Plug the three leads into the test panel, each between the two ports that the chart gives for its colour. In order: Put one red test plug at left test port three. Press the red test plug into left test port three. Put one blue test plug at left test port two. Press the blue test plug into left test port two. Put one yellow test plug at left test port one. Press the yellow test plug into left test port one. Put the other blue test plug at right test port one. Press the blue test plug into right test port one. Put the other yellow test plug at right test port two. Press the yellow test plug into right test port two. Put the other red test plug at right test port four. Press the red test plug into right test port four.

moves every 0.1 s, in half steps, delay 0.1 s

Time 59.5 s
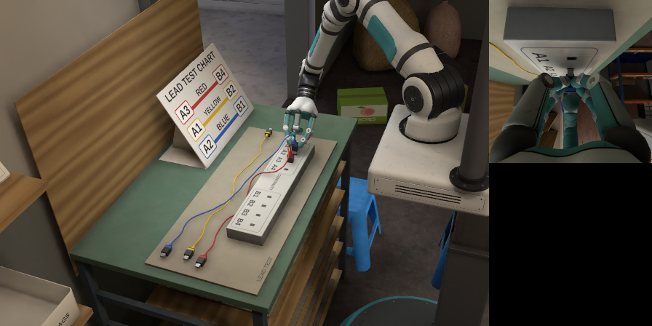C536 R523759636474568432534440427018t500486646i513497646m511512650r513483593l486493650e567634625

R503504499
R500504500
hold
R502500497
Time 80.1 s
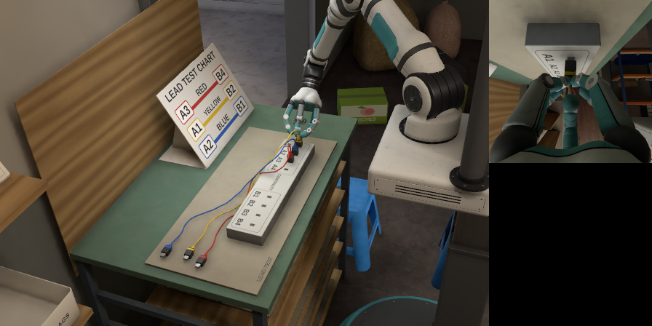C536 R526755643472570434532442425023t500487647i513496647m514519646r513483593l477492647e571632626

R503512499i501499500
R502514497t500496501i502497501
R502516497t500493502i504494502
R502516497t500490504i507490504
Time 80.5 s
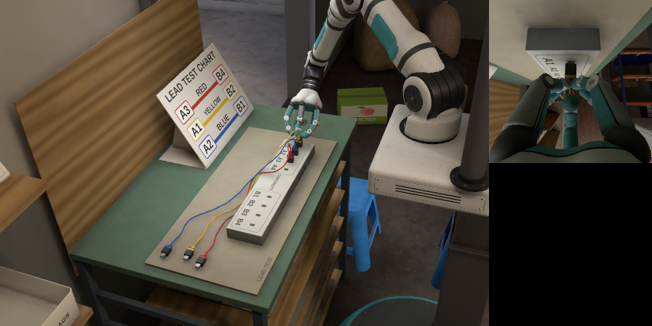C536 R526757644472570434532442425021t500490643i511499644m514519646r513483593l477492647e570634627

R501516494t500486507i509486506
R500518493
R500516493t500496504i505497504
Rt500494505i506495504
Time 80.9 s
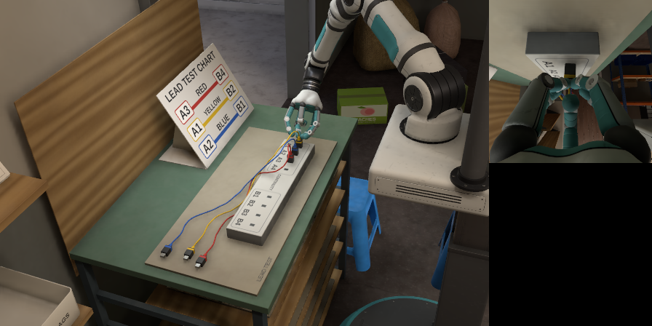C536 R527758644472570434532442425021t500490644i511498645m514519646r513483593l477492647e570634627

Rt500491506i506493505
Rt500486508i507488505
Rt500480509i509484506
Rt500476509i512483506
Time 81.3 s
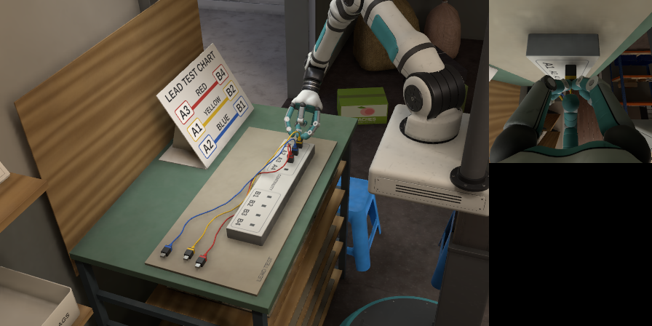C536 R527758645472570434532442425020t500491645i511499645m514519646r513483593l477492647e570635628

R499508490
R499500495500502500500
R505486508503504502500
R511470521507506504500
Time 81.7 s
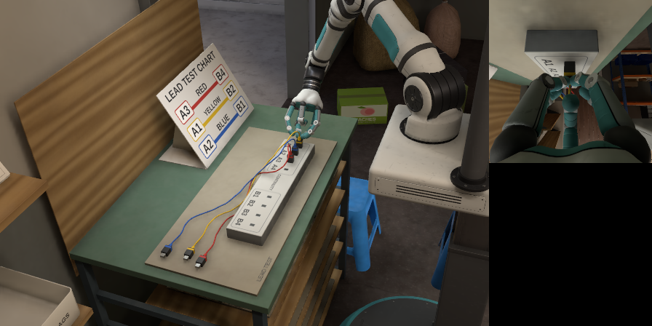C536 R527756645470570435531443424028t500479650i517488649m514519646r513483593l477492647e571632627

R514448520507508504500t500508496i496509498
R514430508507512504500t500515494i492511496
R512424491506524506500
R505426477503532507500t500504498
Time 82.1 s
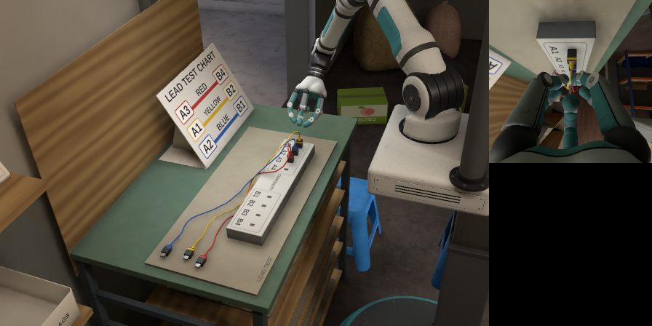C536 R529743648461572443524448418024t500485647i514495647m514519646r513483593l477492647e578620621

R494434464501534505500
R481446454501534505500
R469460446498532503500
R463472442496534502500
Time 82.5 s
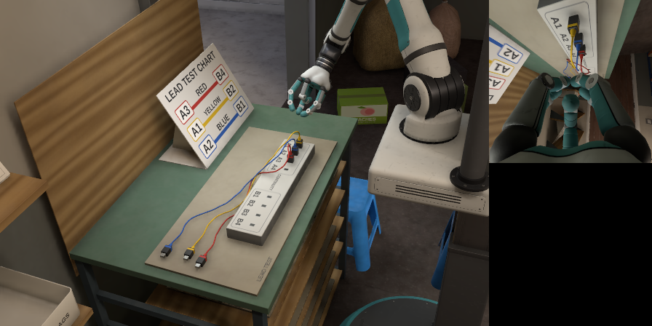C536 R525731639445571455504449414024t500486647i513495646m514519646r513483593l477492647e582607608

R456484441495536501500
R455492440493540500500
R453496439492544498500
R453500439494546494500
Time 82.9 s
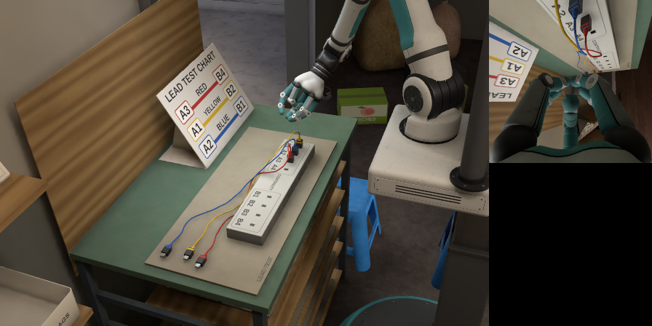C536 R514729626435570470478445419024t500486647i513495646m514519646r513483593l477492647e581599597

R453502439494546491500
R453502439494544491500
R450500439495542490500
R450500439495538490500
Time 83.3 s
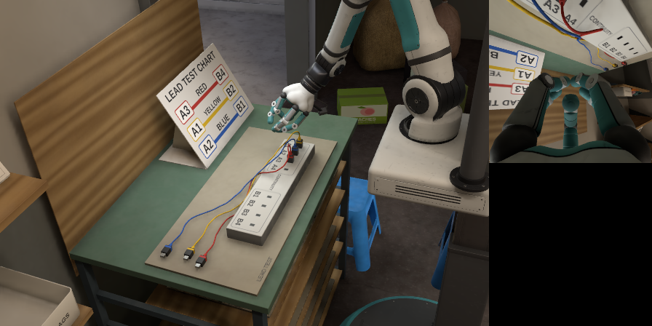C536 R503730614433574489450445434024t500486647i513495646m514519646r513483593l477492647e578594584

R451500442495536490500
R451500442493536489500
R448500443493538489500
R448500443490538489500
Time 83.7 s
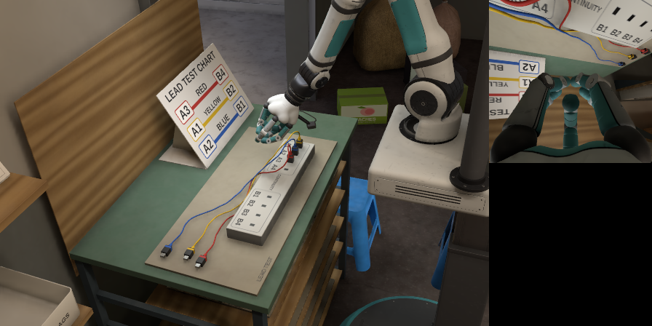C536 R492731602439579504429447453024t500486647i513495646m514519646r513483593l477492647e574592573

R448500443487538490500
R450500444483538490500
R448500443480542490500
R451500447480542490500
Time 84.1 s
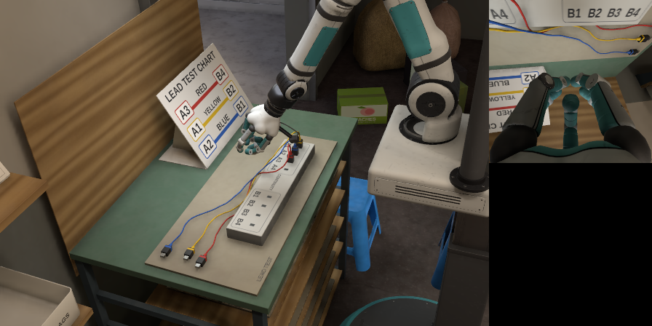C536 R481731589448585511415450483024t500486647i513495646m514519646r513483593l477492647e568593566

R459502456482534491500
R470500468484524495500
R477500472484520495500
R475500471484520495500
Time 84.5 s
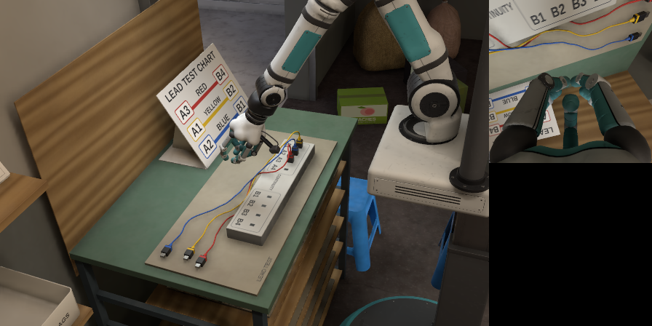C536 R473731581456589511411455508024t500486647i513495646m514519646r513483593l477492647e563595563

R463500461478526494500
R452500452475534492500
R448500447470534491500
R449502448467532492500
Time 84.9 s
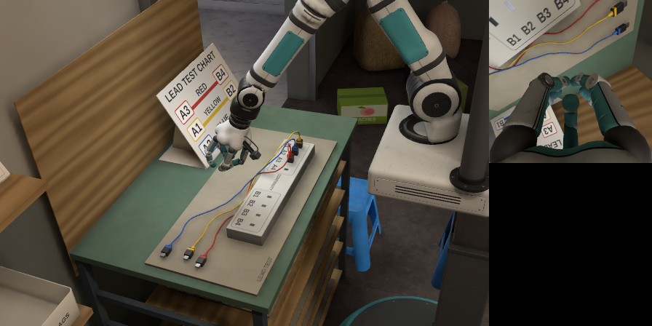C536 R463732571463593504414464536024t500486647i513495646m514519646r513483593l477492647e556599561

R448504450467532492500
R447506452468530490500
R449512453467528489500
R450518456466528491500
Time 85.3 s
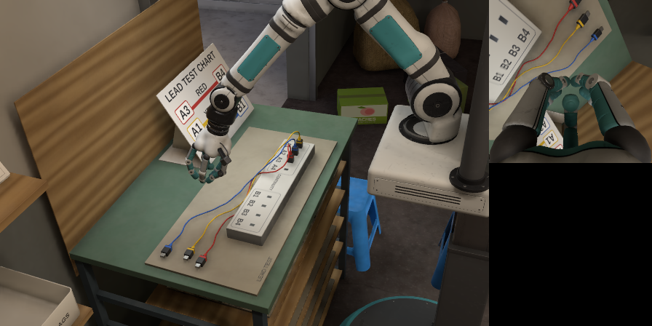C536 R452734559470595490423482561024t500486647i513495646m514519646r513483593l477492647e546606560

R449526460466526491500
R452532464466524491500
R454538468465524488500
R457544471465526488500
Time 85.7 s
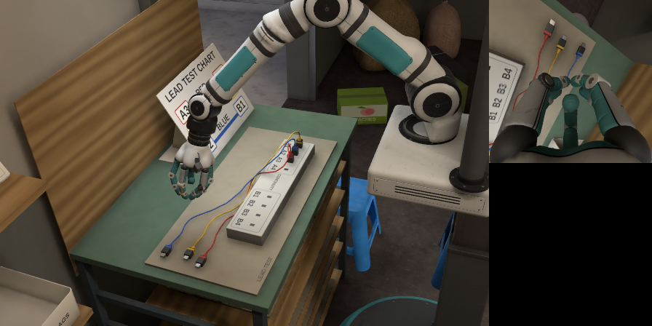C536 R441741550474592471436506577024t500486647i513495646m514519646r513483593l477492647e535617561

R459550475465524488500
R461554479464524490500
R463556480464524490500
R465560484464522490500
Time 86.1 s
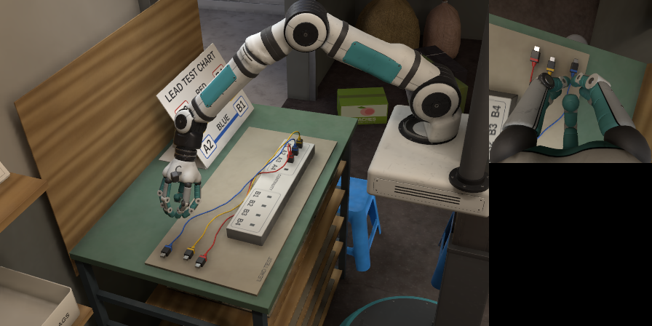C536 R432753543476585453453532582024t500486647i513495646m514519646r513483593l477492647e525633564

R471560487464520490500
R477558491468520490500
R489548495478514494500
R497534501488508497500
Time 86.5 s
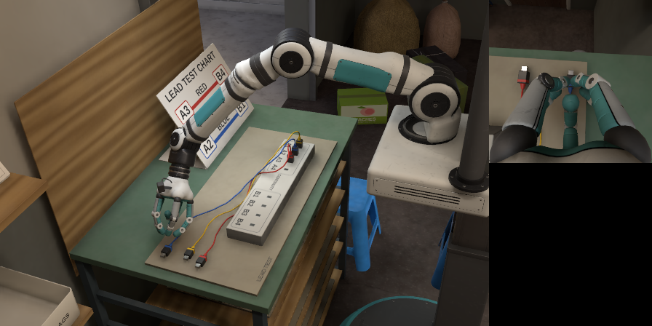C536 R426765540475575438467553578024t500486647i513495646m514519646r513483593l477492647e518650568

R502518504
R503508502
hold
hold
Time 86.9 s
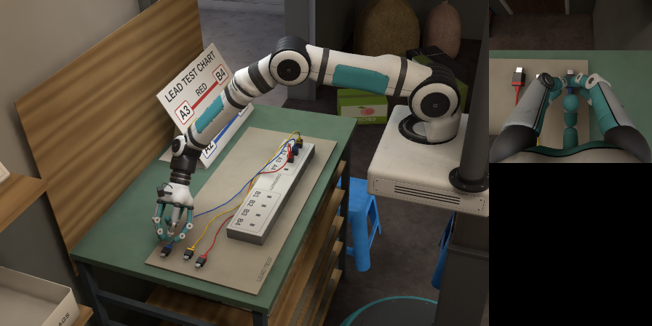C536 R426768540474573437468555577024t500486647i513495646m514519646r513483593l477492647e518653568

hold
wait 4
R504496505
hold
hold
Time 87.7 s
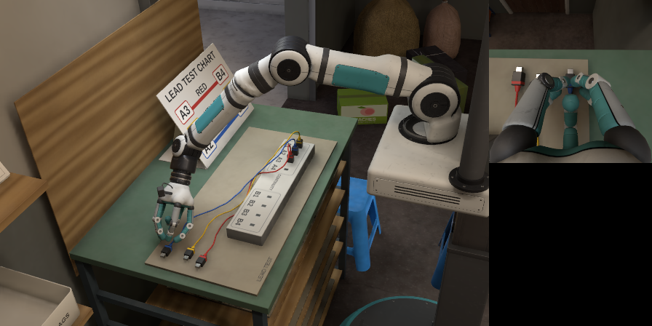C536 R426768541474573437468555577024t500486647i513495646m514519646r513483593l477492647e518653569

hold
R502502497
R501508494
R499514490
R498520487
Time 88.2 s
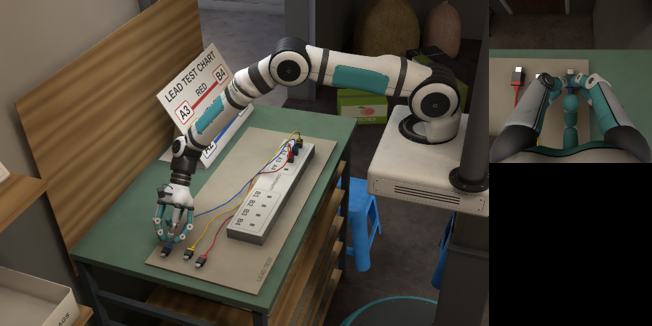C536 R426769540474573437468555577024t500486647i513495646m514519646r513483593l477492647e517655568

R500522488
R501518491
R500510496
R503506499
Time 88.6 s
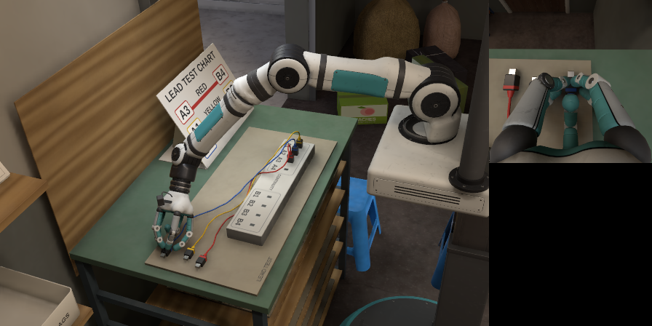C536 R425774537474573437468555577024t500486647i513495646m514519646r513483593l477492647e516659567

Ri500501500
Ri501502501
R503500499i501503501
Ri501504501
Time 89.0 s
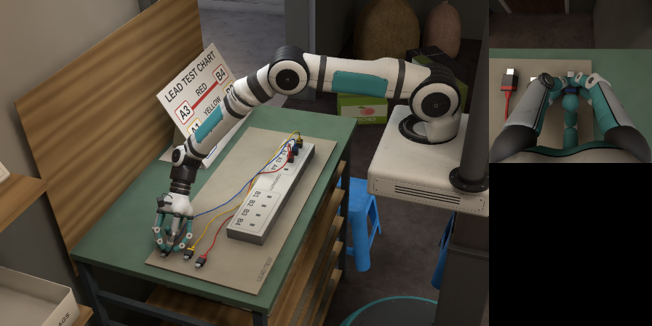C536 R425774537474573437468555577024t500486646i513495647m514519646r513483593l477492647e516659567

Ri501504500
Ri500504499
Ri502503499m498497500l504501500
Ri500501499m495494500l507503500
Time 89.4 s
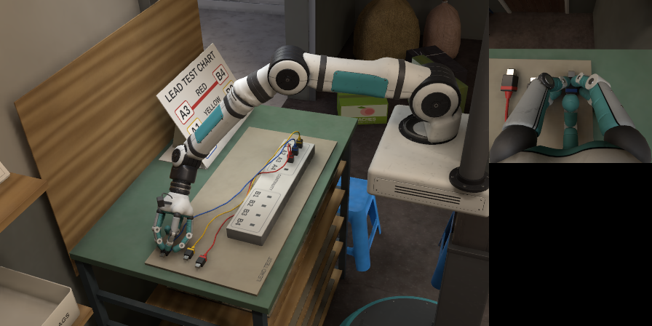C536 R425774537474573437468555577023t500486646i514496647m514519646r513483593l477492647e516659567

Ri499501499l507503500
Ri497499500m496494500l507503500
Ri496498500m496494499l507502499
Ri495498500m496494499l507502499
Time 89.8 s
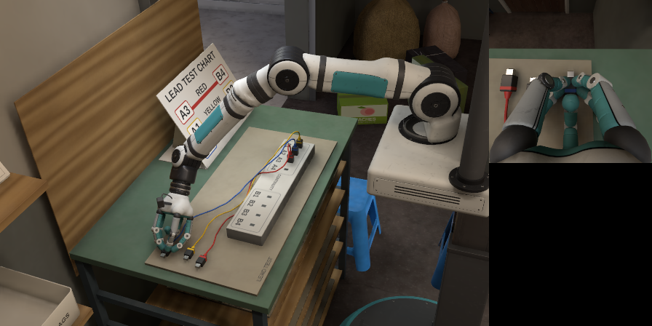C536 R425774537474573437468555577019t500486646i515496647m510514647r513483593l483495648e516659567

Ri494497499m495494499l507502499
Ri493499498m495494499l507503499
Ri493500496m494494499l508505498
Ri495502496m492493497l509505497
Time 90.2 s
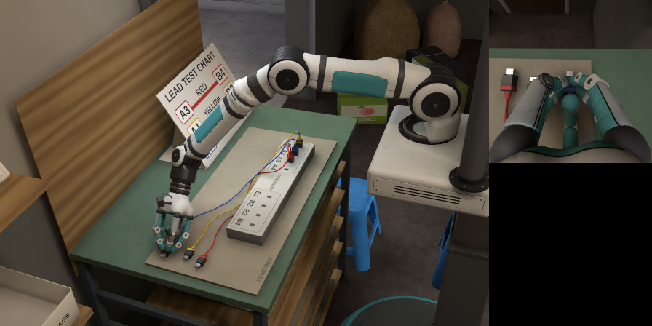C536 R425774538474573437468555577018t500486646i513493648m510512650r513483593l484494650e516659567

Ri498503497
hold
hold
R504486500504502498500i502501501
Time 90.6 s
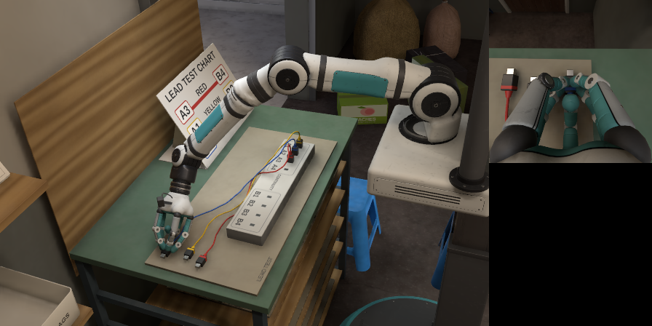C536 R425774538474573437468555577018t500486646i512495646m510512651r513483593l485494651e516659567

R508470502510502495500i503502502
R517442515522500490500
R526422530531500488500i501500500
R539426544533500487500i499499499
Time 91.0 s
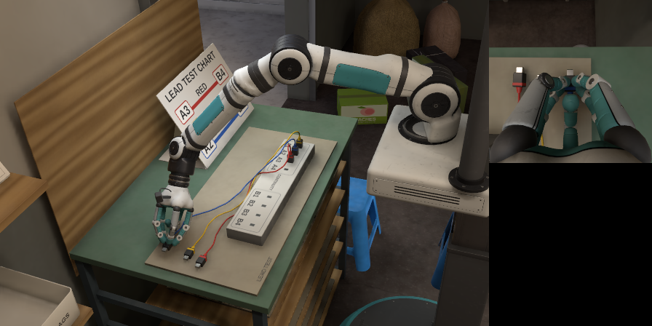C536 R428764541478583449472545585018t500486646i515497647m510512651r513483593l484494651e519645565

R549448558533500485500
R554468565534500483500
R555480568535500484500
R556488566535500484500
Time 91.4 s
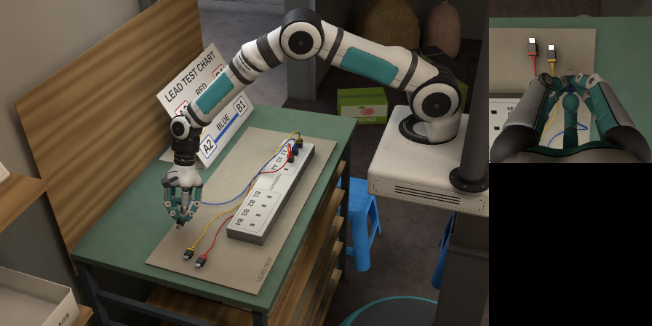C536 R439757554488595471476526594018t500486646i514496646m510512651r513483593l484494651e525632564

R557490568535500484500
R557490568535500484500
R556490566535500484500
R555492564535500484500
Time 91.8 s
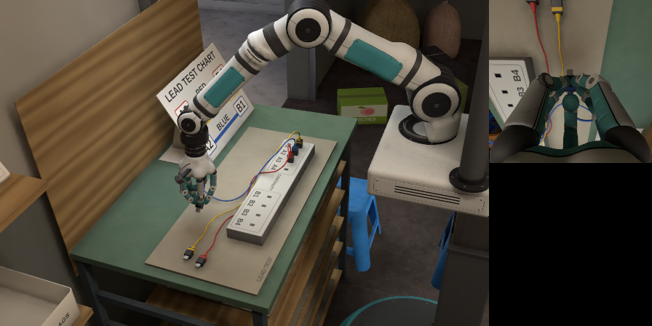C536 R451755569498600496477504597018t500486646i514496646m510512651r513483593l484494651e529626563

R555492564535500484500
R557494565534500486500
R557496565534502486500
R560496560535502484500
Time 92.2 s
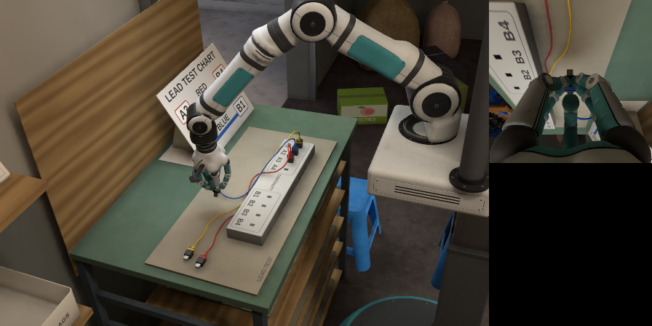C536 R462754583509598520477482596018t500486646i514496646m510512651r513483593l484494651e531623563

R565496551535500484500
R576496525535500484500
R585496495535500484500
R586496466535500484500
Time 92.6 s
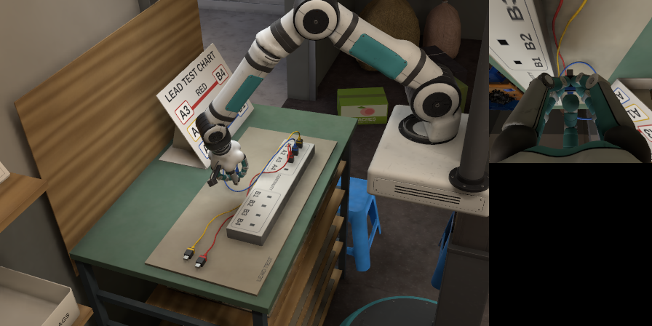C536 R478753589519588544474462589018t500486646i514496646m510512651r513483593l484494651e533620559

R582498449534500486500
R576504443534502486500
R569512448530502485500
R550520465521500489500
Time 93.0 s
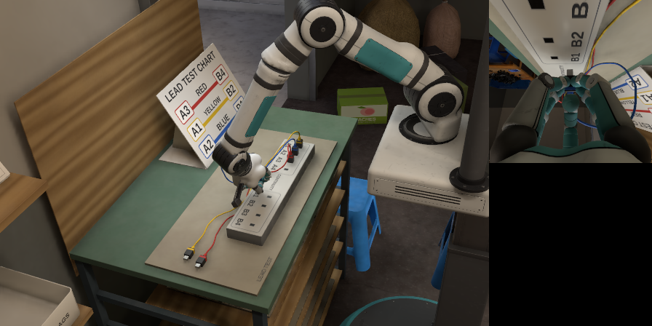C536 R494754578528572563469444577018t500486646i514496646m510512651r513483593l484494651e532622546

R529524483512500496500
R513518494
R505510499
hold
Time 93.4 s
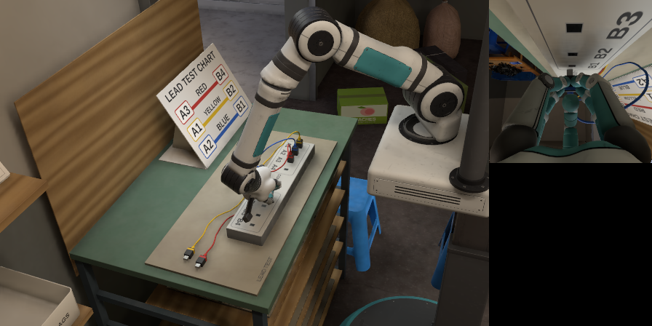C536 R498758576529568567468441574018t500486646i514496646m510512651r513483593l484494651e529626543

hold
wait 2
Rm492492494l511505494
Rm492491494l512505493
hold
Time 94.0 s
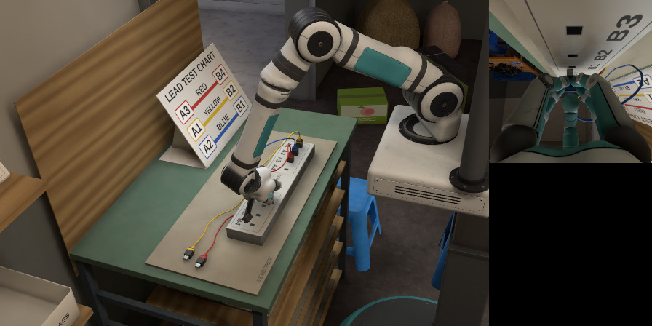C536 R498758576529568567468441574018t500486646i514496646m510512650r513483593l485493651e529626543

Rm491493494l510506494
Rl510507495
hold
hold
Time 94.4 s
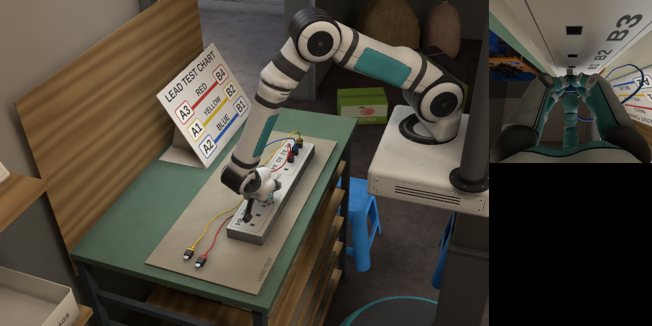C536 R498758576529568567468441574018t500486646i514495646m511511650r513483593l485493650e529626543

hold
hold
R502498501500502500500
R499498502499504502500
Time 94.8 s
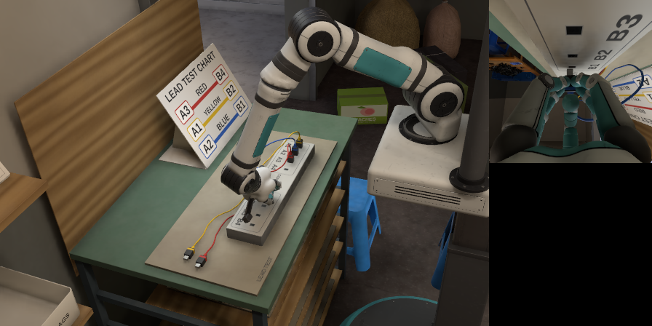C536 R498758576529568567468441574018t500486646i514495646m511511650r513483593l485494650e529626543

R498500503498506503500
R499500502500506504500
R500500500
R502500501
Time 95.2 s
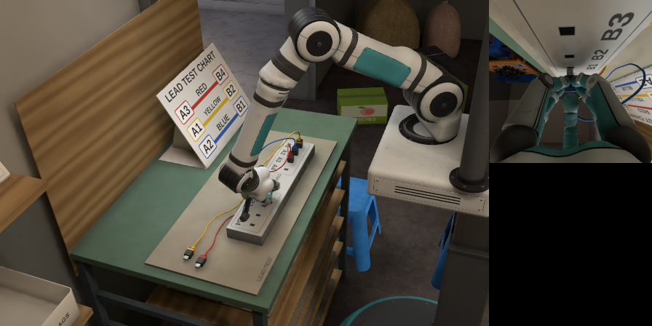C536 R497758576530569566472440576018t500486646i514495646m511511650r513483593l485494650e529626543

R502502501
R502504501
R502504501
R501502503
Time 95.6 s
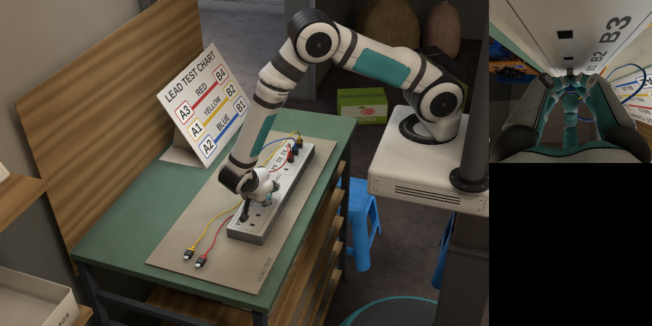C536 R497759576530569566472440575018t500486646i514495646m511511650r513483593l485494650e528627543

R503500502
R505500499
R505502499
R502504501
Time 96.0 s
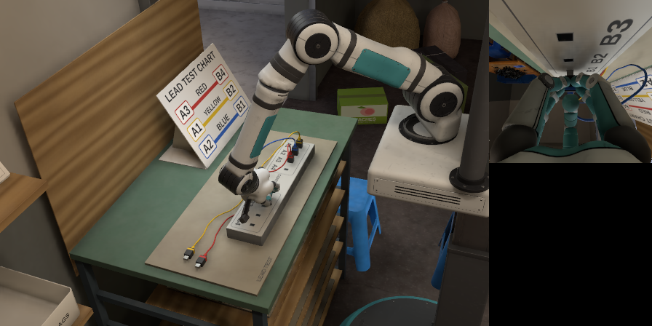C536 R497760576530569566472440575018t500486646i514495646m510511650r513483593l485494650e528628543

R501506503
R502508501
R502508501
R503506502
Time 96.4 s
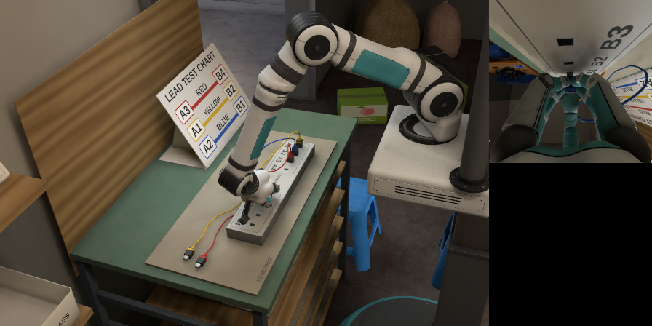C536 R497761576530569566472440575018t500486646i514495646m510513650r513483593l484495651e528629543

hold
R503502502
hold
hold
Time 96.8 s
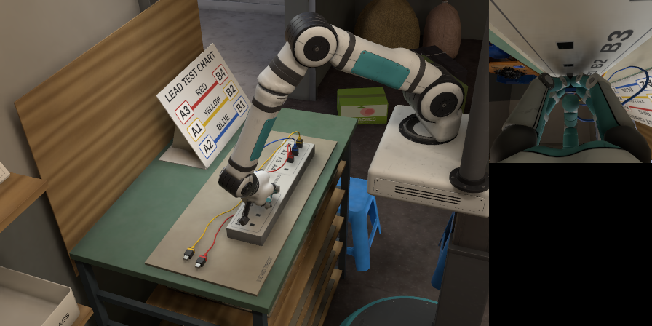C536 R497761576530569566472440575018t500486646i514495646m510513650r513483593l484496651e527629543

Rm504506500l496498500
Rl493497500
Rm504506500l493497500
Rm503505499
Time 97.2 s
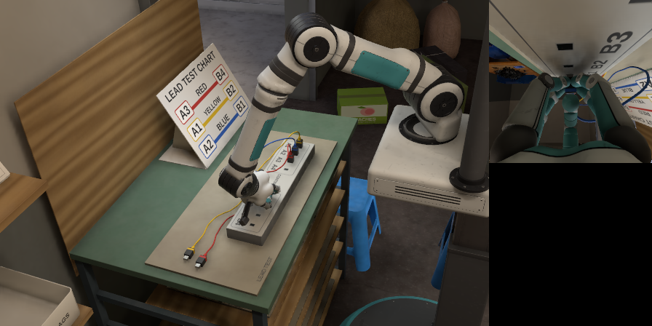C536 R497762576530569566472440575021t500486646i514495646m513517649r513483593l480494650e527629543

Rm501502498l497499498
hold
Rm500500499
Rm500500499l500500498
